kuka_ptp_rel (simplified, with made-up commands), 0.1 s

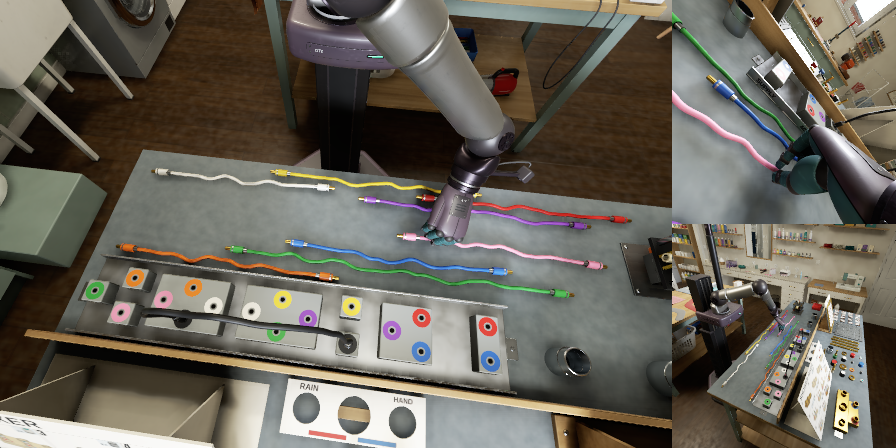R joints -9 69 46 103 69 -68 -63, 470 261 887, -1 -21 -98, 100 -5 0, 0, tips 16 38 126, 19 56 127, 6 46 62, -10 43 56, -22 42 51. Torso joints 802. Base. Camera 747 74 1506, -41 -4 -91, -12 99 1

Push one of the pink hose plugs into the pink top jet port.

PTP_REL {A1 -0.10, A2 0.20, A3 -0.14, A4 -0.14, A5 -0.14, A6 0.06, A7 0.11}
